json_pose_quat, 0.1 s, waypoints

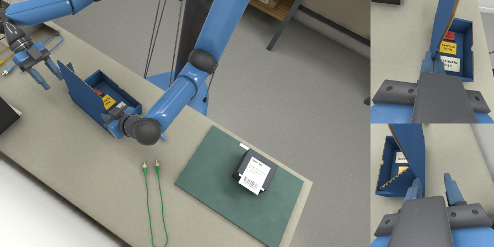R 588 -116 986, 2 80 -61, 98 9 15, 48. L 557 103 978, 2 -79 -61, -100 -1 -2, 6. Base. Camera 758 469 1754, -41 -18 -89, -62 77 13
{"right": {"position": [0.588, -0.116, 0.986], "rotation": [0.278, -0.580, -0.683, -0.346], "gripper": 0.048}, "left": {"position": [0.557, 0.103, 0.978], "rotation": [0.303, 0.633, -0.637, 0.319], "gripper": 0.006}, "base": [0.000, 0.000, 0.000]}

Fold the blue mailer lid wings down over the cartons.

{"right": {"position": [0.588, -0.113, 0.986], "rotation": [0.275, -0.588, -0.675, -0.351]}, "left": {"position": [0.557, 0.099, 0.978], "rotation": [0.297, 0.641, -0.631, 0.321], "gripper": 0.003}}
